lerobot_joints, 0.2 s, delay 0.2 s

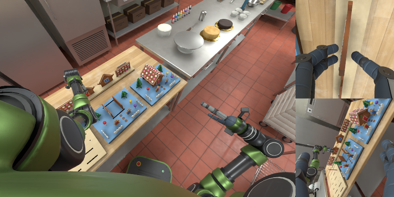R joints 38 -12 129 112 -101 92, 417 -191 1247, 57 74 -36, 22 -56 -80, 126, tips 0 -75 146, 12 74 147, -12 74 147. L joints 44 30 60 -11 -56 -161, 512 659 950, -4 -7 -100, 50 86 -8, 23, tips 0 21 146, 12 -20 146, -12 -20 147. Torso joints 783. Base. Camera 99 19 1773, 49 13 -86, 26 -97 0
{"right_j1.pos": 38.3, "right_j2.pos": -11.6, "right_j3.pos": 128.5, "right_j4.pos": 111.9, "right_j5.pos": -101.4, "right_j6.pos": 92.0, "right_grip.pos": 100, "right_thumb_x.pos": 0.0, "right_thumb_y.pos": -74.9, "right_thumb_z.pos": 145.6, "right_index_x.pos": 11.5, "right_index_y.pos": 73.6, "right_index_z.pos": 146.7, "right_middle_x.pos": -11.5, "right_middle_y.pos": 73.7, "right_middle_z.pos": 146.7, "left_j1.pos": 44.2, "left_j2.pos": 29.8, "left_j3.pos": 59.9, "left_j4.pos": -10.8, "left_j5.pos": -55.5, "left_j6.pos": -161.0, "left_grip.pos": 19, "left_thumb_x.pos": 0.0, "left_thumb_y.pos": 20.9, "left_thumb_z.pos": 145.7, "left_index_x.pos": 11.5, "left_index_y.pos": -19.6, "left_index_z.pos": 146.5, "left_middle_x.pos": -11.5, "left_middle_y.pos": -19.6, "left_middle_z.pos": 146.7, "t1.pos": 783.1, "forward.pos": 0.0, "left.pos": 0.0, "turn_left.pos": 0.0}

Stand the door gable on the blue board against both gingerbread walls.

{"right_j1.pos": 38.2, "right_j2.pos": -11.6, "right_j3.pos": 128.5, "right_j4.pos": 111.9, "right_j5.pos": -101.4, "right_j6.pos": 92.0, "right_grip.pos": 100, "right_thumb_x.pos": 0.0, "right_thumb_y.pos": -74.8, "right_thumb_z.pos": 145.6, "right_index_x.pos": 11.5, "right_index_y.pos": 73.6, "right_index_z.pos": 146.8, "right_middle_x.pos": -11.5, "right_middle_y.pos": 73.6, "right_middle_z.pos": 146.8, "left_j1.pos": 44.2, "left_j2.pos": 29.8, "left_j3.pos": 60.0, "left_j4.pos": -10.8, "left_j5.pos": -55.5, "left_j6.pos": -161.0, "left_grip.pos": 7, "left_thumb_x.pos": 0.0, "left_thumb_y.pos": 12.5, "left_thumb_z.pos": 145.7, "left_index_x.pos": 11.5, "left_index_y.pos": -12.0, "left_index_z.pos": 146.5, "left_middle_x.pos": -11.5, "left_middle_y.pos": -12.0, "left_middle_z.pos": 146.8, "t1.pos": 783.1, "forward.pos": 0.1, "left.pos": 0.0, "turn_left.pos": 0.0}
